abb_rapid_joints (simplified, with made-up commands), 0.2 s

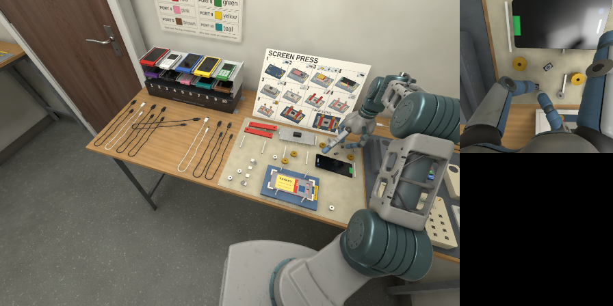R joints 53 -40 42 77 -1 61 -48, 618 -235 39, 0 1 -100, 82 58 0, 14, tips 0 -17 157, 124 0 138, 0 16 157, -124 0 138. Torso joints 531. Base. Camera 13 173 692, 59 8 -80, 13 -99 0
MoveAbsJ [53.1,-40.2,42.3,77.1,-0.6,60.8,-47.7], v10, fine, tool0;
g_MoveTo 14.0;
Set_thumb [0.0,-16.6,157.5];
Set_index [124.1,0.0,138.1];
Set_middle [0.0,16.4,156.9];
Set_ring [-124.4,0.0,137.8];
Set_torso [531.3];
Set_base [0.0,0.0,0.0];

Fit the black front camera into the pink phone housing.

MoveAbsJ [53.1,-40.3,43.4,77.7,-0.3,59.1,-48.3], v80, fine, tool0;
g_MoveTo 14.3;
Set_thumb [0.0,-16.8,156.8];
Set_index [124.1,0.0,137.9];
Set_middle [0.0,16.8,156.6];
Set_ring [-124.4,0.0,137.9];
